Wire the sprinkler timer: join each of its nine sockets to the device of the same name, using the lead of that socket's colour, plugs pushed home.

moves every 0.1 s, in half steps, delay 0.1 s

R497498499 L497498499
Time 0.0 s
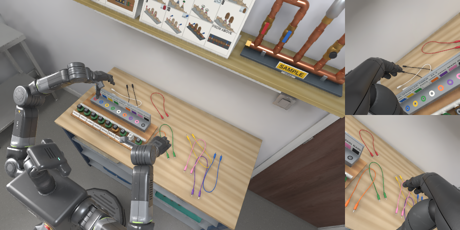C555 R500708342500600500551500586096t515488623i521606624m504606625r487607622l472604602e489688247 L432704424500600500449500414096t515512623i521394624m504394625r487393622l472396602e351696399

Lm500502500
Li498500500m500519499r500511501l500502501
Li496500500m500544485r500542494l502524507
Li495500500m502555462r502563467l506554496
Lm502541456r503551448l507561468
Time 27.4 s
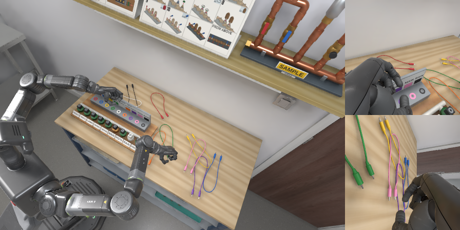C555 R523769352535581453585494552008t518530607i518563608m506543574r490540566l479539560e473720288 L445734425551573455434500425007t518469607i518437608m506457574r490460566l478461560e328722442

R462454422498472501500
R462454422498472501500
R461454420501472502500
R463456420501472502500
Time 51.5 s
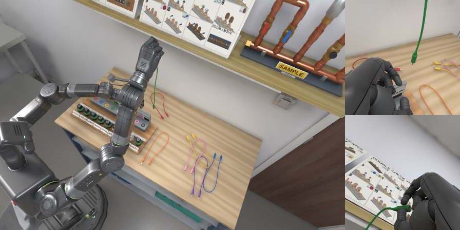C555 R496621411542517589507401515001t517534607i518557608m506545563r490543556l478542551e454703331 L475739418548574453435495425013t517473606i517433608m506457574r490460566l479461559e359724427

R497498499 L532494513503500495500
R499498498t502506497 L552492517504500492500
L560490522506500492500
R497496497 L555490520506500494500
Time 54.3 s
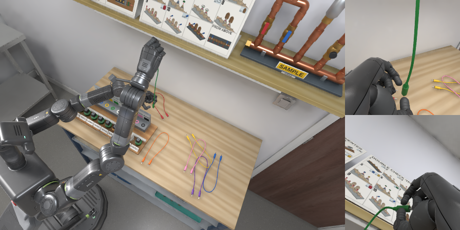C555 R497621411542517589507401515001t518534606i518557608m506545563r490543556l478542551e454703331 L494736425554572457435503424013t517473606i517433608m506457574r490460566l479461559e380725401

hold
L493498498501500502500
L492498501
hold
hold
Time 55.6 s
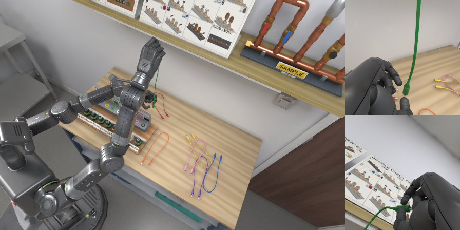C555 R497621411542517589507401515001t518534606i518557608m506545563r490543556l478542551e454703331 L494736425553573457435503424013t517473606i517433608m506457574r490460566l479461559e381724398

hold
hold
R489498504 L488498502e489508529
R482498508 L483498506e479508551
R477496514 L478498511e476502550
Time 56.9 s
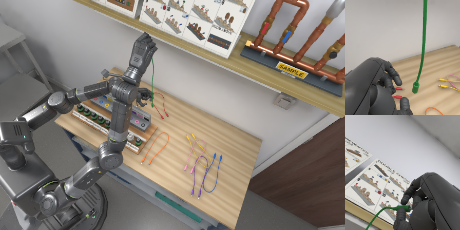C555 R489621417543517589507401515001t518534606i518557608m506545563r490543556l478542551e452704334 L488736430553573458435504424013t517473606i517433608m506457574r490460566l479461559e372725413

hold
hold
hold
hold
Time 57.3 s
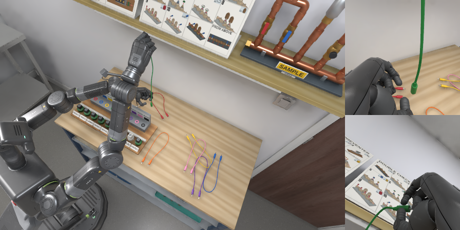C555 R489621417543517589507401515001t518534606i518557608m506545563r490543556l478542551e452704334 L488736430553573458435504424013t517473606i517433608m506457574r490460566l479461559e372725414

hold
hold
hold
hold
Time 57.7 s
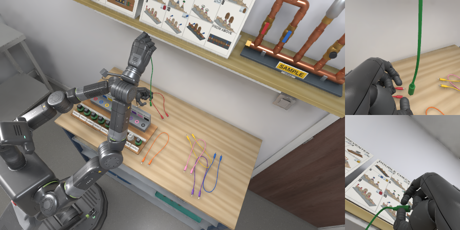C555 R489621417542517589507401515001t518534606i518557608m506545563r490543556l478542551e452704334 L488736430553573458435504424013t517473606i517433608m506457574r490460566l479461559e372725414

hold
hold
hold
hold
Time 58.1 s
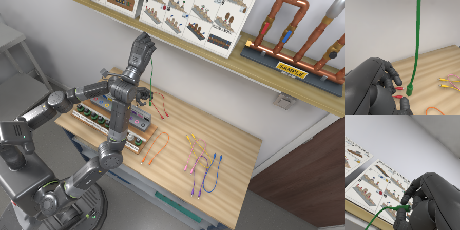C555 R489621417542517589507401515001t518534606i518557608m506545563r490543556l478542551e452704334 L488736430553573458435504424013t517473606i517433608m506457574r490460566l479461559e372725414

hold
Rt499506497
hold
hold
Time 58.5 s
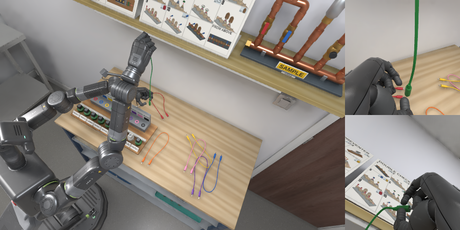C555 R489621417542517589507401515001t517534606i518557608m506545563r490543556l478542551e452704334 L488736430553573458435504424013t517473606i517433608m506457574r490460566l479461559e372725414

hold
hold
hold
hold
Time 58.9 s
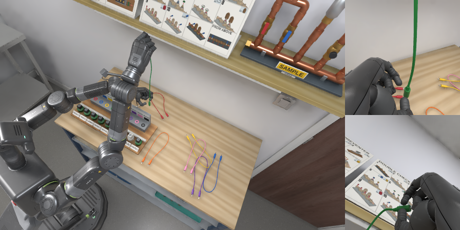C555 R489621417542517589507401515001t516535606i518557608m506545563r490543556l478542551e452704334 L488736430553573458435504424013t517473606i517433608m506457574r490460566l479461559e372725414

hold
hold
R497498499 L481500506
R501498496t502506497 L467502509
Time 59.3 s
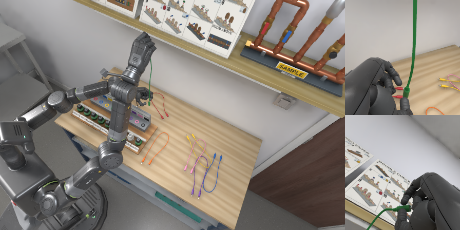C555 R489621417542517589507401515001t516535606i518557608m506545563r490543556l478542551e452704334 L488736430553573458435504424013t517473606i517433608m506457574r490460566l479461559e372725414

R501496496 L459510490499500498500
R501496496 L462518462499500496500
R503498495 L469522451
R504498494 L477516457499502498500
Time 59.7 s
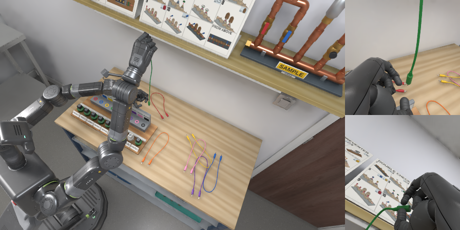C555 R490621416542517589507401515001t517534606i518557608m506545563r490543556l478542551e452703334 L481739427555572458435505424013t517473606i517433608m506457574r490460566l479461559e362725425

L487508475499502498500
hold
R494498500
L497496499500500500500
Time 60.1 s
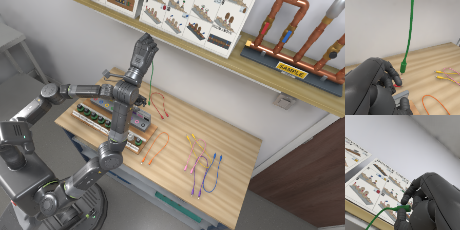C555 R491621416542517589507401515001t517534606i518557608m506545563r490543556l478542551e452703334 L479741422555572457435505424013t517473606i517433608m506457574r490460566l479461559e358726428

hold
hold
hold
hold
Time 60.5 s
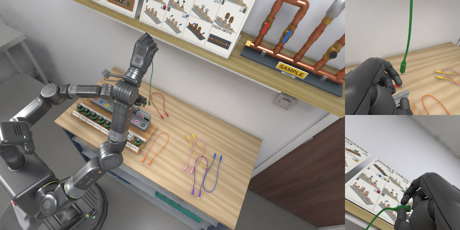C555 R491621416542517589507401515001t517534606i518557608m506545563r490543556l478542551e453703334 L479741422555572457435505424013t517473606i517433608m506457574r490460566l479461559e358726428

L498496501
hold
hold
hold
L507496502501500504500
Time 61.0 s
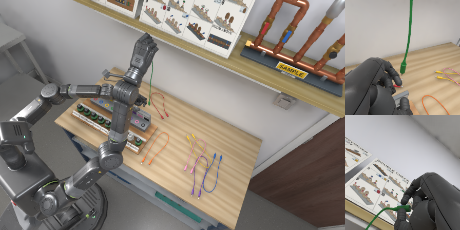C555 R491621416542517589507401515001t517534606i518557608m506545563r490543556l478542551e453703334 L479741422555572457435505424013t517473606i517433608m506457574r490460566l479461559e359726427

R497498499 L518494503501500508500
R499498496 L526492496501500508500
L528494489
R497498497 L521494487501500502500
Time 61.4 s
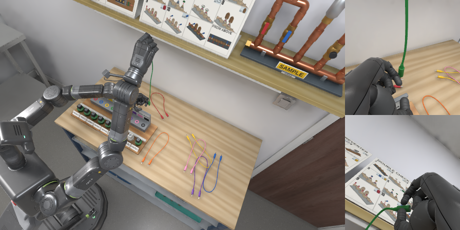C555 R491621416543517589507401515001t517534606i518557608m506545563r490543556l478542551e453703334 L483740423552574457434502424013t517473606i517433608m506457574r490460566l479461559e364725423

L513496489
L504496494
hold
R496496499
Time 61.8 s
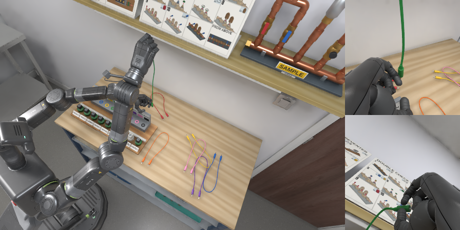C555 R491621415543517589507401515001t517534606i518557608m506545563r490543556l478542551e453704334 L487740420551575457434502425013t517473606i517433608m506457574r490460566l479461559e369725418

hold
hold
hold
hold
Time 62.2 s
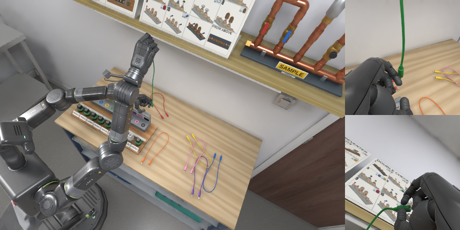C555 R491620415542517589507401515001t517534606i518557608m506545563r490543556l478542551e453703334 L487740420551575458434502424013t517473606i517433608m506457574r490460566l479461559e369725418

L488498502
L478498505e482492516
L464498512
R494498500 L454498515
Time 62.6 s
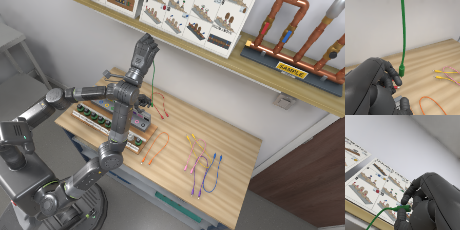C555 R491621415542517589507401515001t517534606i518557608m506545563r490543556l478542551e452703333 L485740421551575458435502424013t517473606i517433608m506457574r490460566l479461559e367724420

L449498519
L451500518
L460500513
L471500508
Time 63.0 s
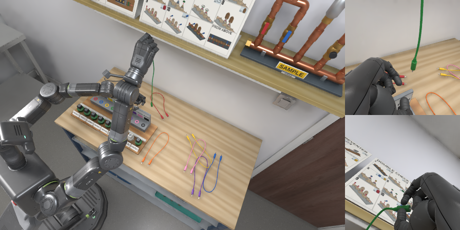C555 R491621416542517589507401515001t517534606i518557608m506545563r490543556l478542551e453703334 L476740425551575458435502424013t517473606i517433608m506457574r490460566l479461559e357724428

L484498503
hold
hold
hold
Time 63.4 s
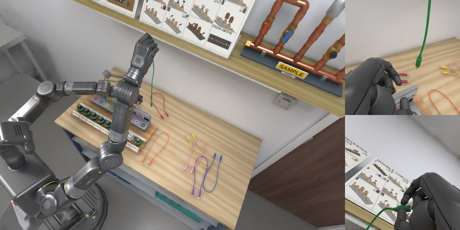C555 R491621416542517589507401515001t517534606i518557608m506545563r490543556l478542551e453703334 L473740426551575458435502424013t517473606i517433608m506457574r490460566l479461559e354724430

hold
hold
R497498499 L513494500
L530492503499500498500
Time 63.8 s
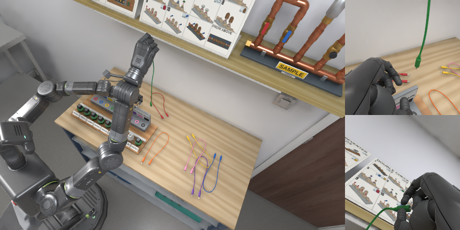C555 R491621416543517589507401515001t517534606i518557608m506545563r490543556l478542551e453703334 L473740426551575458435502424013t517473606i517433608m506457574r490460566l479461559e354724430

R501498496 L545492502
R501498496 L547490503499500496500
R501496496 L545490502
R499496496 L537490503499498496500
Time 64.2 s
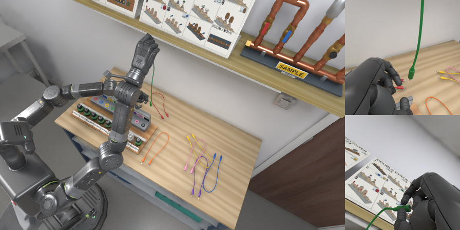C555 R492621415542517589507401515001t517534606i518557608m506545563r490543556l478542551e453703333 L482739427552574457434502425013t517473606i517433608m506457574r490460566l479461559e363725424

Rt502506497 L519494500
hold
L496496499499500498500
hold
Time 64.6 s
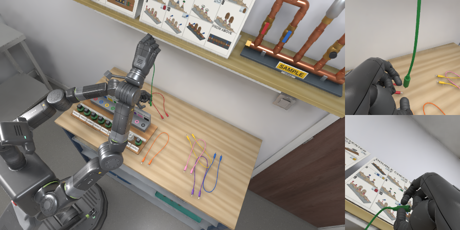C555 R492621415543517589507401515001t518534606i518557608m506545563r490543556l478542551e453703333 L487738427553573457435502424013t517473606i517433608m506457574r490460566l479461559e369726418

hold
hold
hold
L495498497
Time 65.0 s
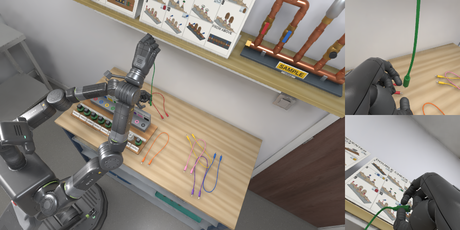C555 R492621415542517589507401515001t518534606i518557608m506545563r490543556l478542551e453703333 L487738427553572456435502424013t517473606i517433608m506457574r490460566l479461559e369726418

hold
L496498499
hold
hold
L502492506502500499500
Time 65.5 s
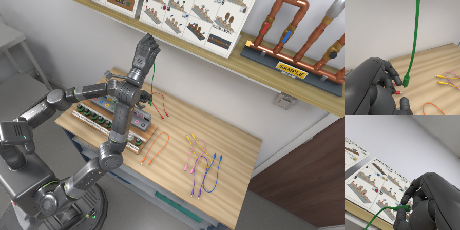C555 R492621415542517589507401515001t518534606i518557608m506545563r490543556l478542551e453703333 L487738427553572456435502424013t517473606i517433608m506457574r490460566l479461559e369726418

L510486511
L517484507502500499500
L518490496
L514492491502500499500
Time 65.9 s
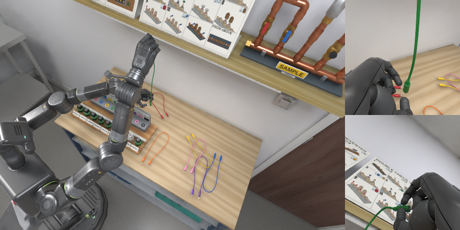C555 R492621415543517589507401515001t518534606i518557608m506545563r490543556l478542551e453703333 L489737428553573457435503424013t517473606i517433608m506457574r490460566l479461559e373725413

L509496489
hold
hold
hold
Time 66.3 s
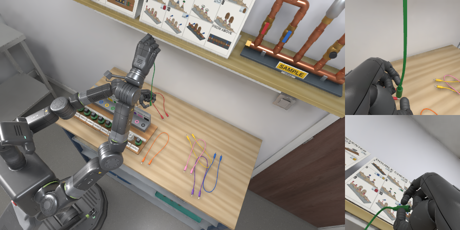C555 R492621415542517589507401515001t518534606i518557608m506545563r490543556l478542551e453703333 L492736426553573457434504425013t517473606i517433608m506457574r490460566l479461559e378725405

hold
hold
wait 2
L493498498
hold
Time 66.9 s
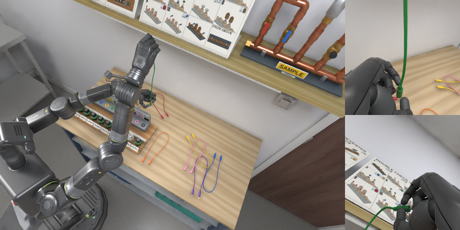C555 R492621415542517589507401515001t518534606i518557608m506545563r490543556l478542551e453703333 L492736427553573457435504425013t517473606i517433608m506457574r490460566l479461559e378725405

hold
L493498498
hold
hold
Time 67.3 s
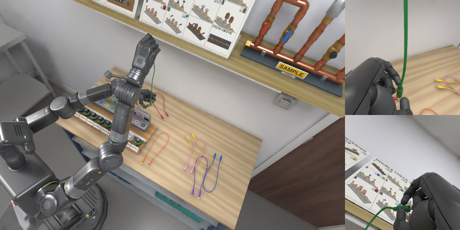C555 R492621415542517589507401515001t518534606i518557608m506545563r490543556l478542551e453703333 L492736427553573457435504424013t517473606i517433608m506457574r490460566l479461559e377725406

L496498501t501495501i501505500
L497498503501500502500
L496500499t500496500i500505500
Li501505500
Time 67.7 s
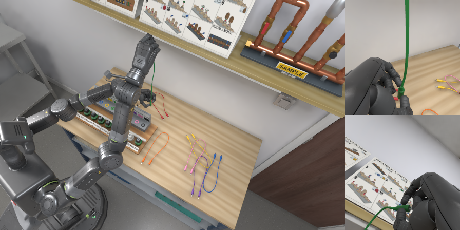C555 R492621415543517589507401515001t518534606i518557608m506545563r490543556l478542551e453703333 L492736427553574457435503424007t518469607i518437608m506457574r490460566l479461559e379724402

Lt500499500i501505500
Lt500498500i501506500
Lt500497500i500505500
Lt500496500i500505500
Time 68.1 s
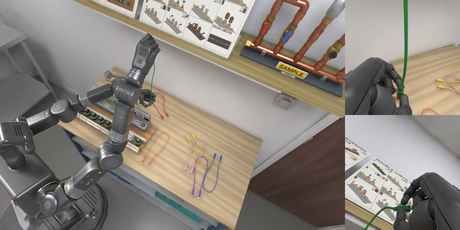C555 R492621415542517589507401515001t518534606i518557608m506545563r490543556l478542551e453703333 L492736427553574458435503424002t518467607i519443609m506457574r490460566l479461559e380724400

Lt500498498i500503497
Lt501495496i501506495m500500497r500500497l500500497
Lt501492495i502508494
Lt501495498i501505498m500500498r500500499l500500499
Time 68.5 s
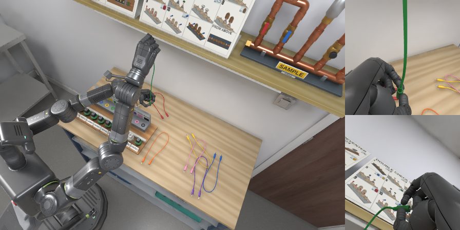C555 R492621415542517589507401515001t518534606i518557608m506545563r490543556l478542551e453703333 L492736427553574458435503424000t518466606i519445607m506457572r490460564l479461558e380724400

Lt500500501i500501501m500500502r500500502l500500502
Lt499502501i499499501l500500502
Lt499503501i499498500
Lt500503501i500497500
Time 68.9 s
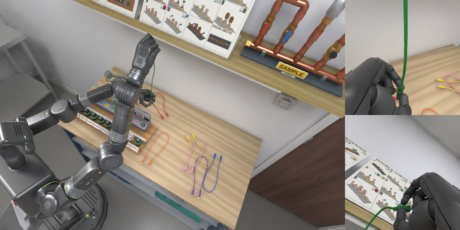C555 R492621415542517589507401515001t518534606i518557608m506545563r490543556l478542551e453703333 L492736427553574458435503424002t517467607i518443609m506457573r490460565l479461559e380724400

Lt500503501
Lt500506500i499491500
Lt500505499m500500501l500500501
Lt500502499r500500501
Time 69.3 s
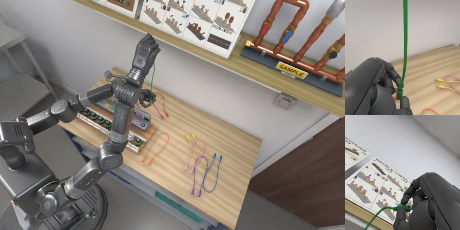C555 R492621415542517589507401515001t518534606i518557608m506545563r490543556l478542551e453703333 L492736427553574458435503424010t517472607i518437608m506457573r490460565l478461559e380724400

hold
hold
hold
L489496491t500496500i500505500
L483500480t500495500
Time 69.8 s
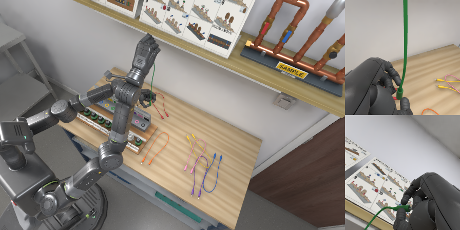C555 R492621415542517589507401515001t518534606i518557608m506545563r490543556l478542551e453703333 L492736427553574458435503424013t517473606i517434608m506457574r490460566l478461560e380724400

L475508477i501506500
Rt499506497 L477508474499500498500i501506499e462498550
L480506473t500498500i501506500
L484502476i500505500
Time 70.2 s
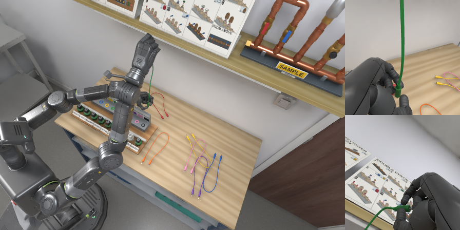C555 R492621415542517589507401515001t517534606i518557608m506545563r490543556l478542551e453703333 L489738423553573458435504424004t517468606i518441608m506457574r490460566l478461560e371725414

L488502483t500497500i500505500
L491500492t500497500i500506499
Lt501496500i501505499
Lt500500499i500501499
